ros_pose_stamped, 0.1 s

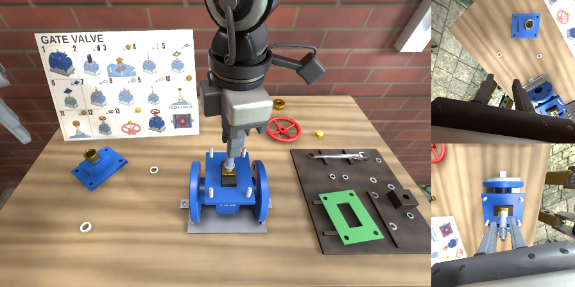R 343 -26 222, 0 1 -100, -97 -23 0, 23. L 300 284 274, 1 0 -100, 64 -77 0, 37. Base. Head 0 49. Camera 118 0 476, 66 0 -75, 0 -100 0
right_pose: {position: {x: 0.3426, y: -0.0259, z: 0.2224}, orientation: {x: -0.785, y: 0.619, z: 0.001, w: 0.003}}
right_gripper: {position: 0.0232}
left_pose: {position: {x: 0.2996, y: 0.2838, z: 0.2741}, orientation: {x: 0.940, y: 0.341, z: 0.003, w: 0.000}}
left_gripper: {position: 0.0369}
base: {forward: 0.0000, left: 0.0000, turn_left: 0.000}
head: {pan: 0.000, tilt: 0.849}

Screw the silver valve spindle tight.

right_pose: {position: {x: 0.3425, y: -0.0257, z: 0.2224}, orientation: {x: -0.785, y: 0.619, z: 0.002, w: 0.004}}
right_gripper: {position: 0.0282}
left_pose: {position: {x: 0.2995, y: 0.2839, z: 0.2741}, orientation: {x: 0.940, y: 0.341, z: 0.003, w: 0.000}}
